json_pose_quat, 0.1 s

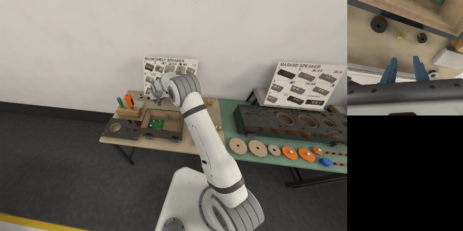R 579 529 145, 28 21 -94, -61 80 0, 31. Base. Head 21 51. Camera -6 177 806, 58 22 -78, 35 -94 0
{"arm": {"position": [0.579, 0.529, 0.145], "rotation": [0.170, -0.314, 0.932, 0.056], "gripper": 0.031}, "base": [0.000, 0.000, 0.000], "head": [0.358, 0.898]}

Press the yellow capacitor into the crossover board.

{"arm": {"position": [0.592, 0.530, 0.129], "rotation": [0.178, -0.232, 0.955, 0.041]}}
